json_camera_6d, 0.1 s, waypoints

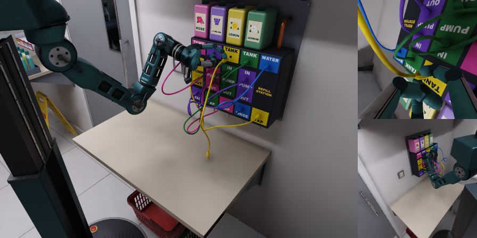R 166 -218 949, 99 13 8, 4 -71 71, 23, tips 0 29 106, 12 7 149, -14 8 150. Base. Camera 1713, -2 -83 -56
{"arm": {"position": [0.166, -0.218, 0.949], "rotation": [-0.155, 0.694, 0.703, 0.036, -0.707, 0.706], "gripper": 0.023, "thumb": [0.000, 0.029, 0.106], "index": [0.012, 0.007, 0.149], "middle": [-0.014, 0.008, 0.150]}, "base": [0.000, 0.000, 0.000]}

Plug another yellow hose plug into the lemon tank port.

{"arm": {"position": [0.167, -0.219, 0.949], "rotation": [-0.156, 0.692, 0.705, 0.041, -0.708, 0.705], "gripper": 0.008, "thumb": [0.000, 0.030, 0.105], "index": [-0.008, -0.005, 0.135], "middle": [0.003, -0.002, 0.139]}, "base": [0.000, 0.000, 0.000]}
